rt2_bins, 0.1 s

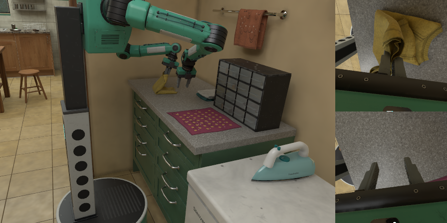R 519 -15 1038, 1 34 -94, 99 -14 -4, 51. L 531 262 1026, -30 6 -95, 93 -19 -31, 5. Base. Camera -233 -1357 1485, 41 83 -38, 91 -42 5

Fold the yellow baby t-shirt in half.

0 128 128 128 128 128 128 138 132 127 124 129 137 128 251 128 128 128
